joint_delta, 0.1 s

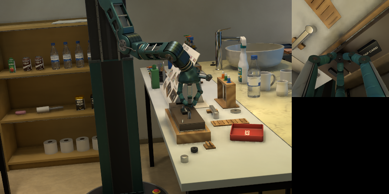R joints -39 22 72 37 -82 108, 384 326 909, -1 -1 -100, 34 -94 1, 18, tips 0 -19 153, 14 8 151, -15 8 151. Torso joints 828. Base. Camera 1933 44 1373, -96 6 -26, 8 99 -7

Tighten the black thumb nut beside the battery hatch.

R469443588378654804485t500522488i477487485m525486483 B500500500
